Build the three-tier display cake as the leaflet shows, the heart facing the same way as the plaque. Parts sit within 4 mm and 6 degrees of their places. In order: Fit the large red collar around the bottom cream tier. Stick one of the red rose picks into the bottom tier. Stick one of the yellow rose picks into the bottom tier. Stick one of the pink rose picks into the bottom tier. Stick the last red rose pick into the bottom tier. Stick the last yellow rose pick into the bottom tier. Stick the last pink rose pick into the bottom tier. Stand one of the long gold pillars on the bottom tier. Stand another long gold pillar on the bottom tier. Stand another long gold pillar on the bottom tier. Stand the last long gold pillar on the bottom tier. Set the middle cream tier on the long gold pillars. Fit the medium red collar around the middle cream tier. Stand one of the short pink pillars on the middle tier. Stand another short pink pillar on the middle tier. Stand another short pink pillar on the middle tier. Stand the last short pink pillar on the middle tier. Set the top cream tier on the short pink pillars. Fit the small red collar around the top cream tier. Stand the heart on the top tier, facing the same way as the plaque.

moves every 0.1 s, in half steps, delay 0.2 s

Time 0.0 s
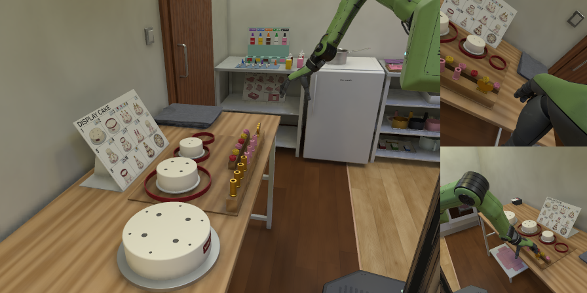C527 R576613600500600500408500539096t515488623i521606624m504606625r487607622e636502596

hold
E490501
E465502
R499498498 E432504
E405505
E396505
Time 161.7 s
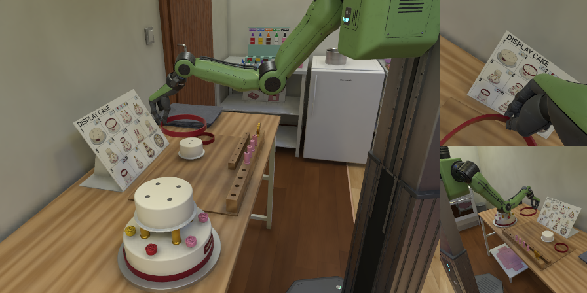C527 R442608521504600499405504531000t515541624i524552625m507553624r490543556e536571520

R500500498500500500500 B500500577
R500500498 B500500578
B500500577
B500500574
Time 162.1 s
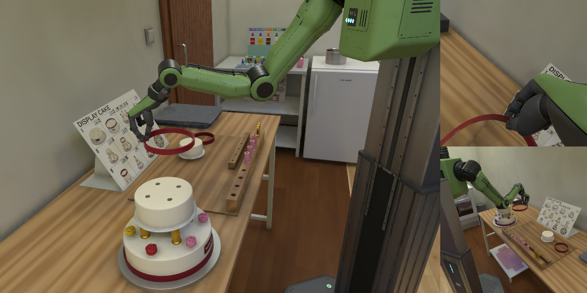C527 R434608484504600500401504510000t515541624i524552625m507553624r490543556e526571503

B499500569
B499500562
B499500551
B500500539
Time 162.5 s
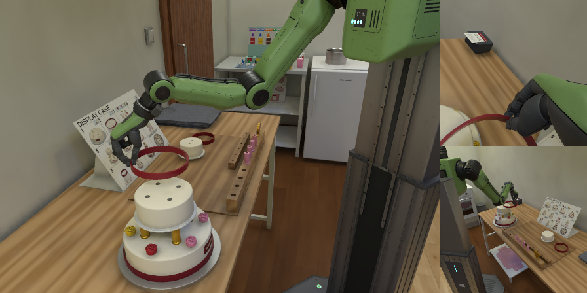C527 R434608446504600500401504488000t515541624i524552625m507553624r490543556e520571485

R502500502 B501500525
B501500512
R499500504
hold
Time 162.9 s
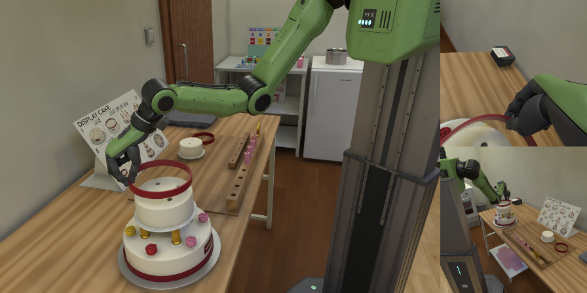C527 R438608425504600501403504476000t515541624i524552625m507553624r490543556e518571474

hold
R501500498
hold
hold
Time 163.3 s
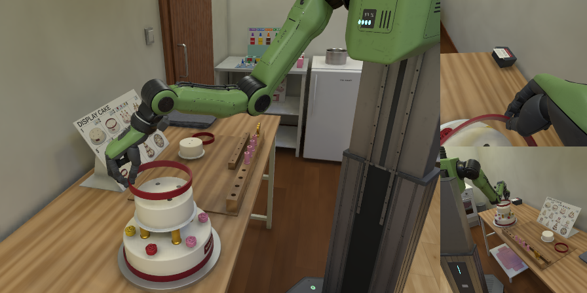C527 R438608425503600501403504475000t515541624i524552625m507553624r490543556e518571474

hold
R502500501
R509502498497496505500
R517504498495494511500
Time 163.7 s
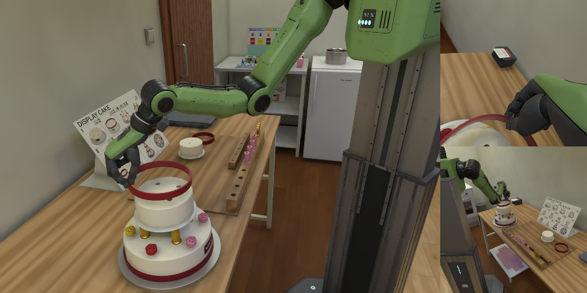C527 R438608424503600501403504476000t515541624i524552625m507553624r490543556e518571474

R523506500493494513500
R521508499493494511500
R513514497496494507500
R503518497
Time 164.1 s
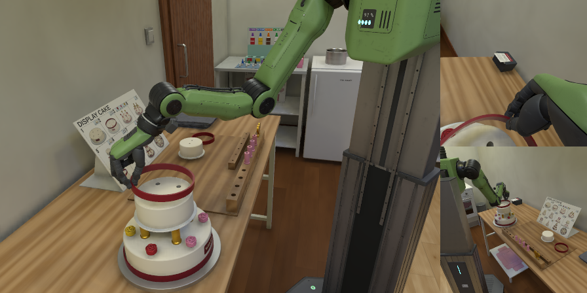C527 R441608424497600498404497472000t515541624i524552625m507553624r490543556e522575477

R493516496501500498500
R485512494501502496500
R486512496503504490500
R490516499505506487500
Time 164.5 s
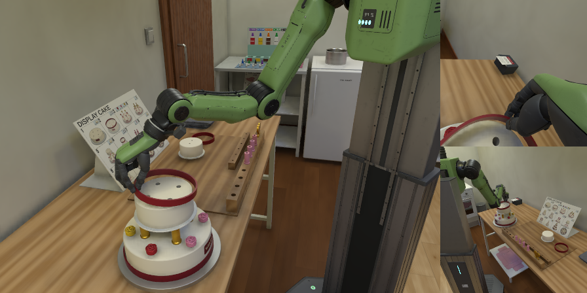C527 R441612424494600496405493470000t515541624i524552625m507553624r490543556e525576479

R493516502505506487500
R495512503503506490500
R498506501
hold
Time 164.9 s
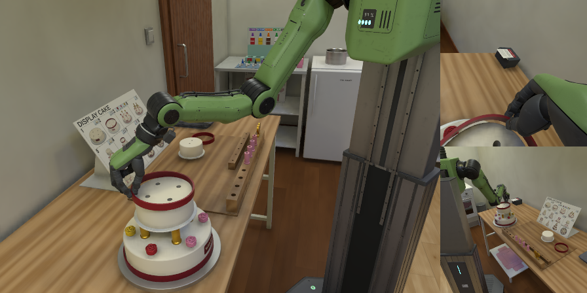C527 R439615423502600499404502474000t515541624i524552625m507553624r490543556e521573475

hold
hold
Rt504521491i497488495m499490494
Rt499500500i500499500m500499500
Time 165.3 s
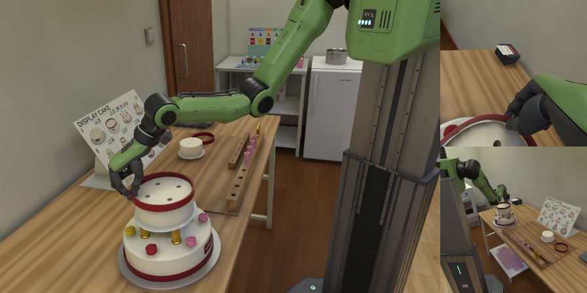C527 R439616424504600499403504475000t515541624i524552625m507553624r490543556e520573474

Rt500499500i500501500m500501500
Rt500498500i500502500m500503500
R500500500t500498499i500504499m500504499
Rt500494499i500507500m500507500r500499502
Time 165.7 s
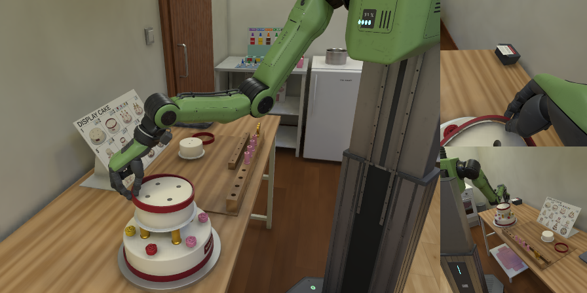C527 R439616424504600499403504475001t515538625i524554626m507555625r490543556e520573474

Rm499504501r500499505
R500500500t501495500r500499505
Rr500499506
Rt500500501r500499505
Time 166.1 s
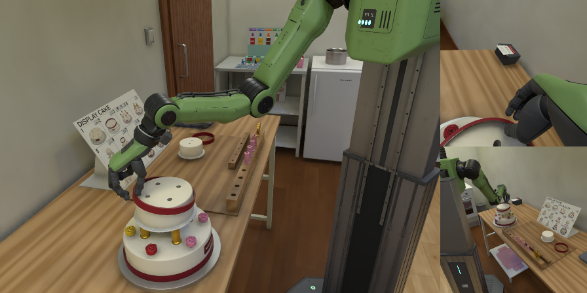C527 R439616424504600499403504475013t515532624i524560626m507561625r490542559e520573474

Rt500501501r500499504
Rt500502500
Rr500500501
Rr500500501
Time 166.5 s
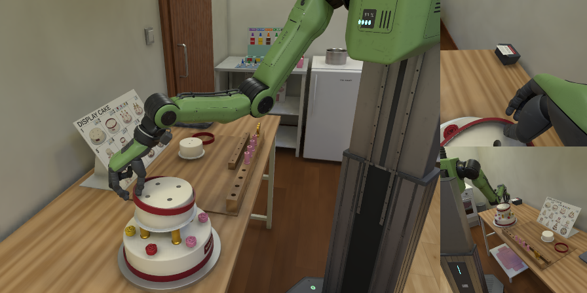C527 R439616424504600499403504475013t515533625i524561626m506561625r490540565e520573474

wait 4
R499484502503500497500
R499472504505502495500
R498474508506502493500
R499488510506502491500
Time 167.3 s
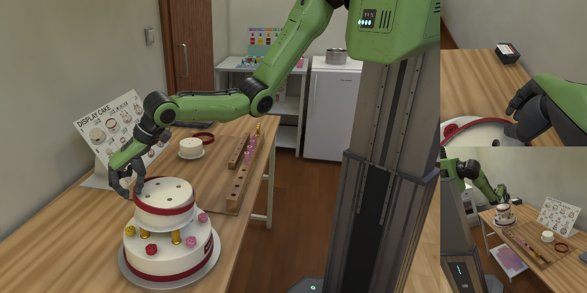C527 R439614424505600501403505476013t515533624i524561626m506561625r490540566e520572474

R500496506
R501500502
R502500501500500500500
hold
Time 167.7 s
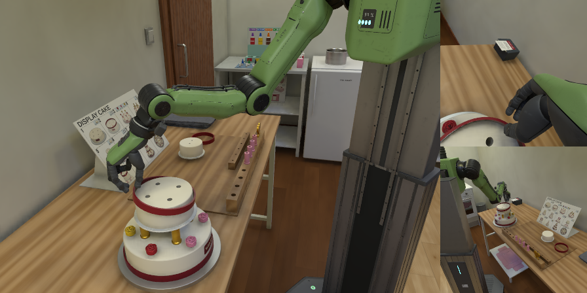C527 R439611426509599504403510477013t515533624i524561626m506561625r490540566e517570473

Rt500504500i500495500m500496500
Rt500505500i500494500m500495500
Ri500493500m500495500
Rt500505500i500493500m500494500
R500502500t500504500m500495500
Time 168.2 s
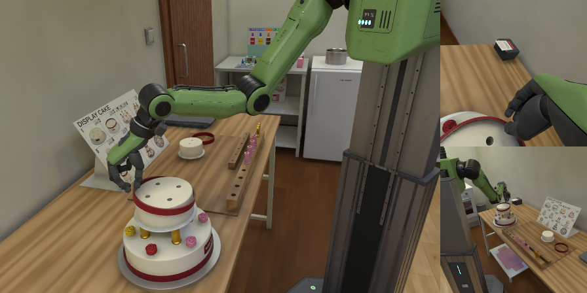C527 R439611426509599504403510477005t515537624i524556626m506557626r490540566e517571473

R500510500t500504500m500496500
R500520500t500503499i499497499m500498499
R502524501t500507498i498496498m500496498r500500499
R502522501498500499500t500508498i498493498r500500497
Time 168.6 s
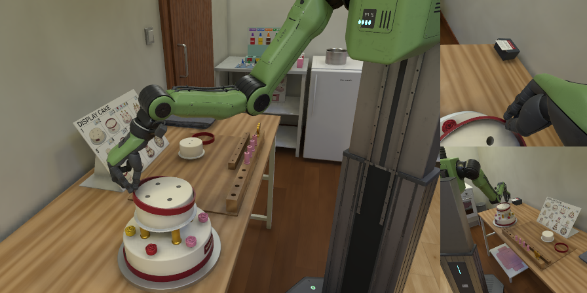C527 R439613426509599504403510477000t515541625i524551626m506551626r490540566e517571473

R502514501t500504499i499495498m500497499
Rm499497499r500500497
Rr500500497
Rr500501498
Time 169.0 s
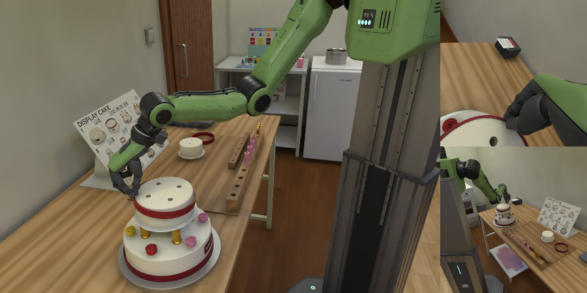C527 R439616426509600503403510477000t515542624i524549625m507552626r490540563e518571473

hold
hold
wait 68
R484492504502508494500
R467484508501518488500t500498500i500502501m500502500r500500501
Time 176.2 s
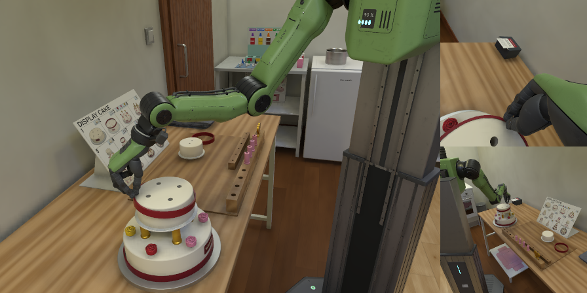C527 R439616426509600503403510477000t515542624i524549625m506552626r490541561e518571473

R460488510502522486500t500487501i501513502m501514501r500499503
R463502515502522484500t500479500i501520501m500520501r500499505
R469510515501520488500t500481500i501520499m500520500
R478512513500516492500i499515498m500512499
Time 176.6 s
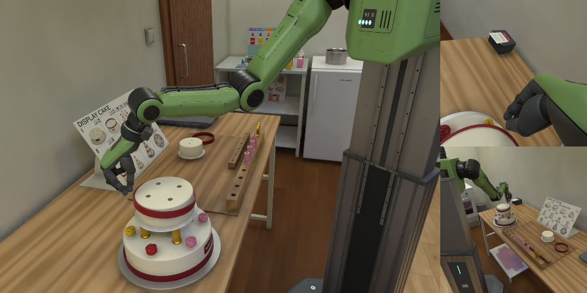C527 R434615427517599503402517488001t515538625i525553627m506555626r490541562e512565470

R490508508i499508498
hold
R499500502500500500500
hold
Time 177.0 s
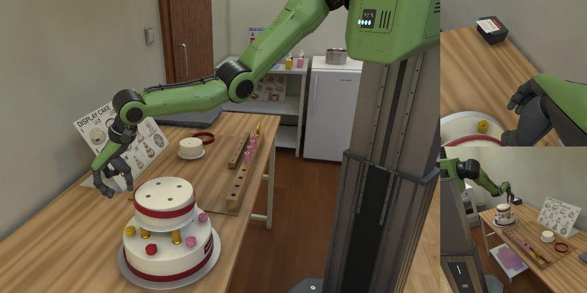C527 R430617429524597501403524499039t515520625i524573626m506574625r490540566e506559466

R500500500
hold
R500510500
R500520500
R501522498
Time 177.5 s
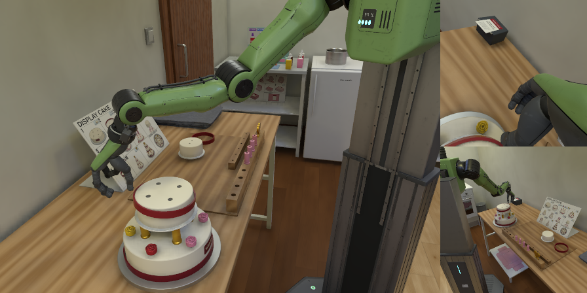C527 R430617430524597501403524499040t515519625i524574625m507575625r490540566e506559467

R501520498
R500512500
R500504500499502502500
hold
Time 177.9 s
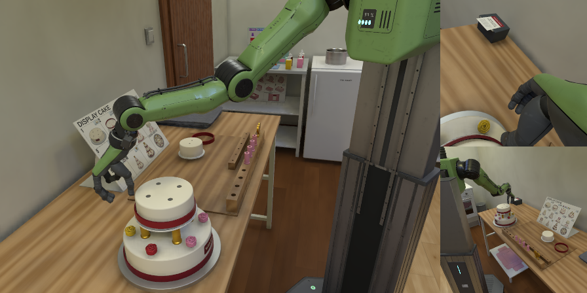C527 R430621429525597501403525498040t515519625i524574625m507575625r490540566e506558466

R502500501500500500500
hold
R500500500
hold
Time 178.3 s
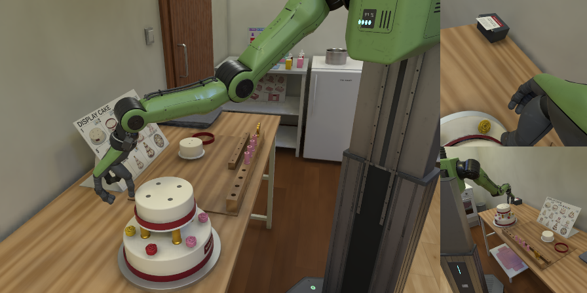C527 R430622430524597500403524499040t515519625i524574625m507575625r490540566e506558466

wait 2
R496474491500498500500t500497500i500503500m500503500
R493446478500494500500t500489500i500511500m500511500
R492426461500488500500t500481500i500519500m500519500
R496422451500482500500t500476500i499521501m500523500
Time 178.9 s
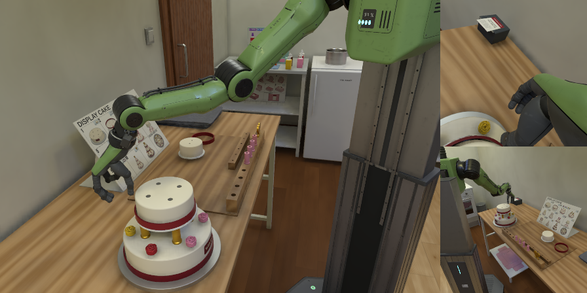C527 R429618428524597501403524498043t515518625i524576625m507576625r490540566e506558466

R499416442500478500500
R501416438500476500500i500509500
R503416439500474500500
R505418439500474500500
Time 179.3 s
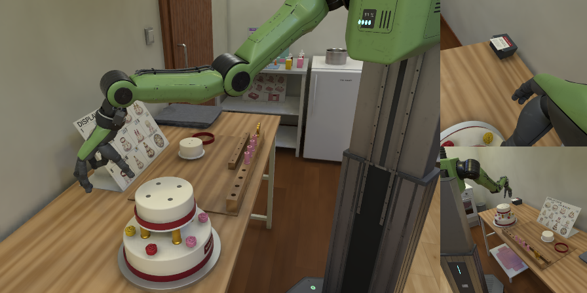C527 R428601418523597504404524485091t515493625i523599626m507600626r490540566e503553460

R507422442500476500500
R509430449501480498500
R509444459501484498500
R506458470500488500500
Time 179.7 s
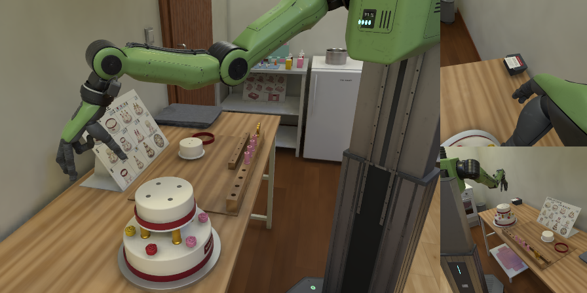C527 R429584406522597509408524468094t515492624i524602626m507601625r490540566e501544452

R504478485
R502492494500498500500
hold
hold
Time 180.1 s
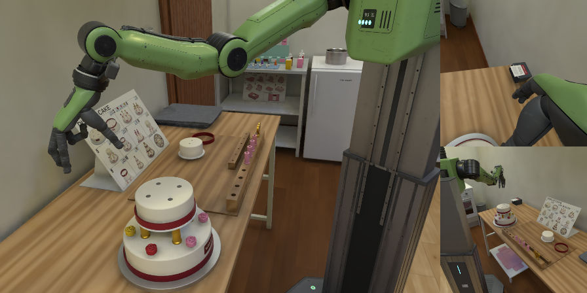C527 R430577401522597510411524461094t515492624i524602626m507601625r490540566e500538447

B500500495
B500500482
R500500502 B500500467
B500500461
B500500470
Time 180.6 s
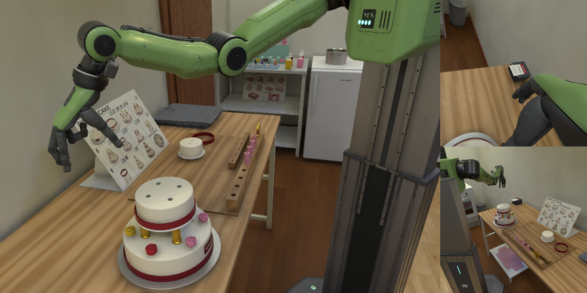C527 R429577403522597510410524463094t515492624i524602626m507601625r490540566e500537449

B500500487
R501500494
hold
R501500496
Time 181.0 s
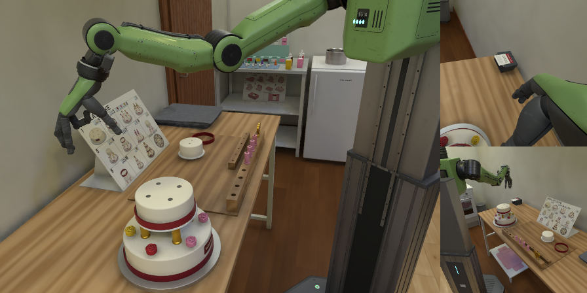C527 R424577421523597508407524471094t515492624i524602626m507601625r490540566e498537459

hold
hold
hold
hold
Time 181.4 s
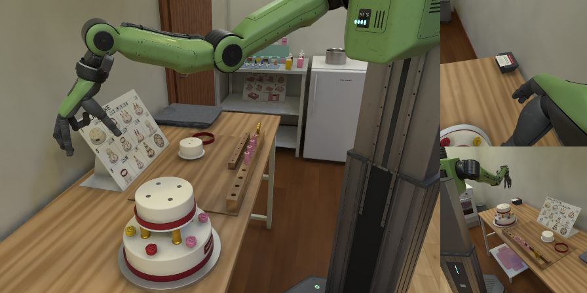C527 R425577418523597508408524470094t515492624i524602626m507601625r490540566e498537458

hold
R500504498
R500514500e500514500
R500526502e500530500
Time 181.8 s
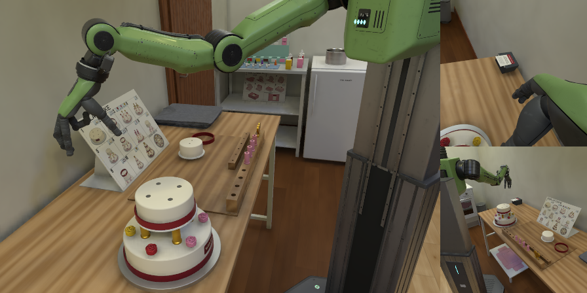C527 R425577418523597508408524470094t515492624i524602626m507601625r490540566e498537458

R500540500e500542500
R500548500e500546500
R500556498e502548500
R500550500e502546500
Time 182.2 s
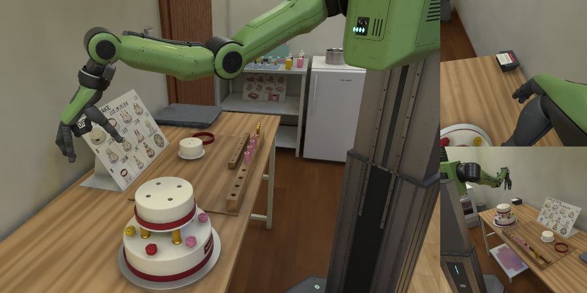C527 R424583419523597508408524470094t515492624i524602626m507601625r490540566e498543458

R502546500e500544500
R500540500e500542500
R500544500e500544500
R500542500e500544500
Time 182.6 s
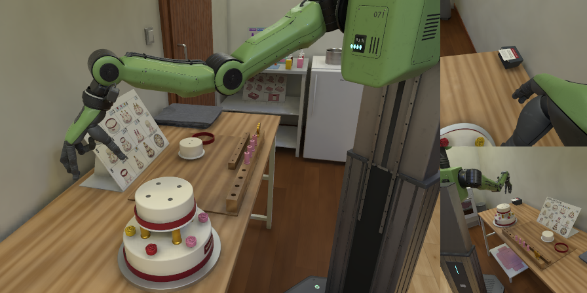C527 R424594419523597508408524470094t515492624i524602626m507601625r490540566e499553458

R500542500e500544500
R500542500e500544500
R500542500e500544500
R500546500e500546500
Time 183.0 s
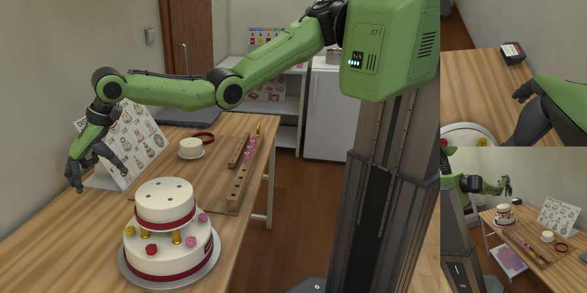C527 R424603419523597508408524470094t515492624i524602626m507601625r490540566e499562458

R500546500e500546500
R500540500e500544500
R500530498e498540500
R502516498
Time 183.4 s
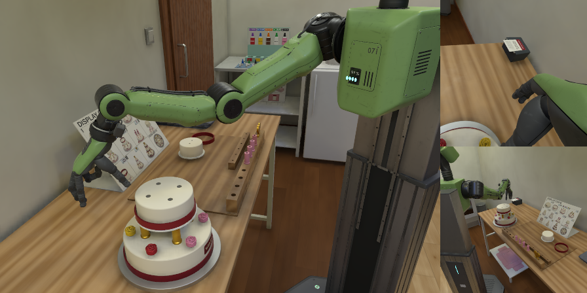C527 R424613419523597508408524470094t515492624i524602626m507601625r490540566e499572458

hold
hold
R500502500
hold
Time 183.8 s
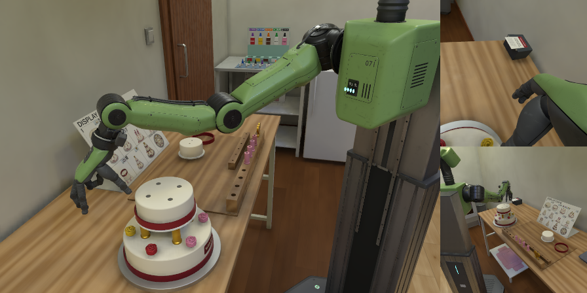C527 R424617419523597508408524470094t515492624i524602626m507601625r490540566e498577458

hold
R502510502
R501520504
R501526504
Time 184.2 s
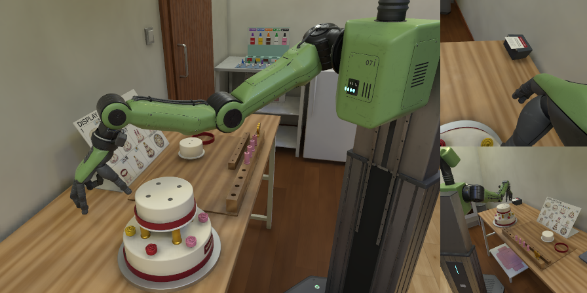C527 R424617419523597508408524470094t515492624i524602626m507601625r490540566e498577458

R499526504
R500526502
R500524500
R500524498
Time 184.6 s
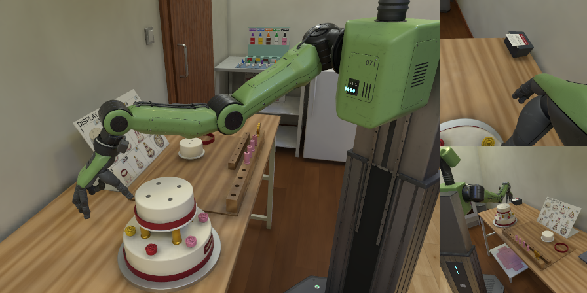C527 R424622419523597508408524470094t515492624i524602626m507601625r490540566e499579459

R502524500
R500524500
R500522500
hold
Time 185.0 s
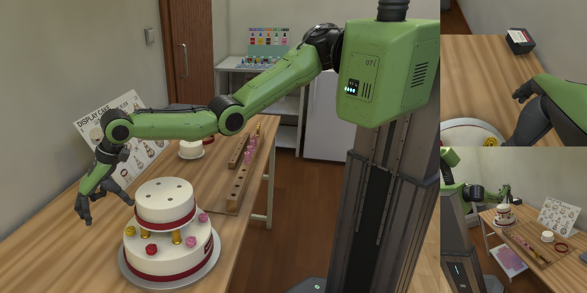C527 R425627419523597508408524470094t515492624i524602626m507601625r490540566e500580459

hold
R500500500
hold
hold
